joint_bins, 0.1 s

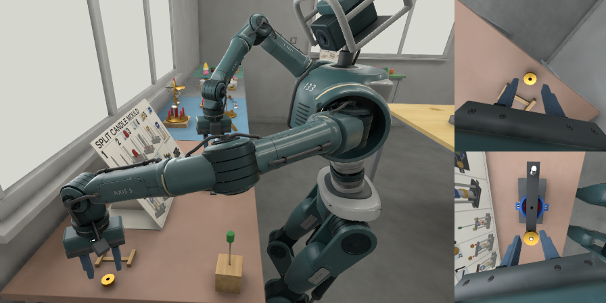R joints 129 -3 -131 97 -46 53 136, 404 24 158, 1 -1 -100, -92 -39 0, 38. L joints 89 47 -113 50 105 -73 -56, 562 453 47, -1 0 -100, 84 54 -1, 48. Torso joints 426. Base. Camera 216 826 558, 15 -89 -44, -98 -18 2

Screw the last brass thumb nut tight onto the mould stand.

131 132 129 130 129 131 126 88 125 127 129 126 128 130 127 110 128 128 128 128
